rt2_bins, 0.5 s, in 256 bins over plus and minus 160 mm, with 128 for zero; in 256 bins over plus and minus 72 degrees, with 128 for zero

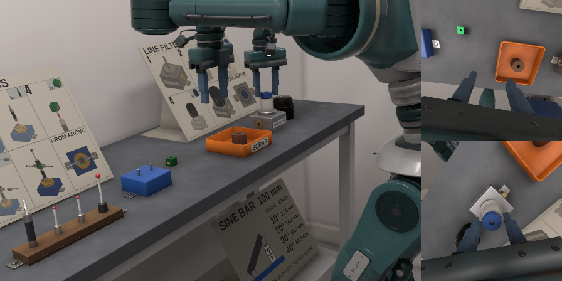R 462 -59 110, 1 1 -100, 42 91 1, 43. L 400 201 160, 0 0 -100, 5 -100 0, 55. Base. Camera -503 1033 428, 71 -64 -30, -68 -73 -8

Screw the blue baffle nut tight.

0 128 128 128 127 128 234 156 128 128 128 128 128 128 128 128 128 128
